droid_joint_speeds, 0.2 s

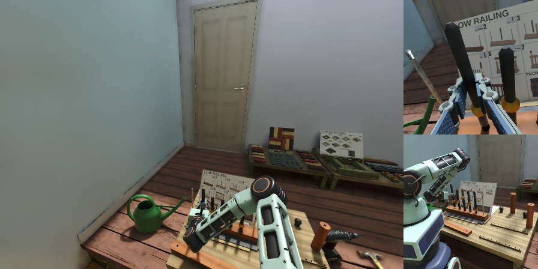R joints 29 79 50 120 13 -90 133, 640 43 393, 92 -25 -31, -26 -96 0, 17. Torso joints 458. Base. Camera 13 124 1066, 93 -11 -34, -12 -99 0

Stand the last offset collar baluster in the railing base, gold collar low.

[-0.02, 0.05, -0.05, -0.04, -0.04, -0.01, 0.01, 1.00, 0.000, 0.000, 0.000, 0.00]
